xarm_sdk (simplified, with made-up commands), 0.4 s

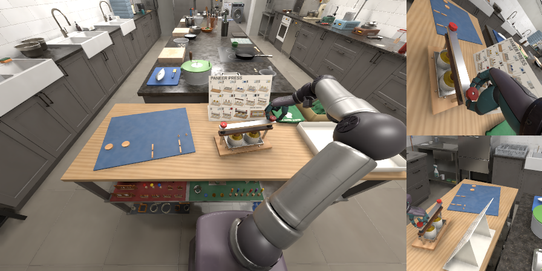R 572 -220 1039, 0 0 -100, 53 85 0, 31, tips 16 22 124, 24 69 125, 6 68 126, -10 40 66, -21 39 59. Base. Head 0 48. Camera 22 151 1511, 67 0 -74, 0 -100 0
arm.set_servo_cartesian([572.5, -219.7, 1038.7, -179.8, 0.2, 147.9])
arm.set_gripper_position(273)
arm.move_thumb(15.8, 22.3, 124.5)
arm.move_index(23.5, 68.6, 125.3)
arm.move_middle(6.0, 67.9, 125.7)
arm.move_ring(-9.8, 39.8, 66.1)
arm.move_little(-21.5, 39.0, 59.4)
base.move(0.0, 0.0, 0.0)
head.move(-0.1, 47.9)

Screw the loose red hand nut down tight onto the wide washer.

arm.set_servo_cartesian([571.3, -219.5, 1039.1, -180.3, -0.1, 101.0])
arm.set_gripper_position(46)
arm.move_thumb(16.6, 44.1, 118.3)
arm.move_index(22.7, 57.4, 122.5)
arm.move_middle(6.2, 56.7, 120.9)
arm.move_ring(-9.8, 40.8, 64.0)
arm.move_little(-21.5, 39.0, 57.4)
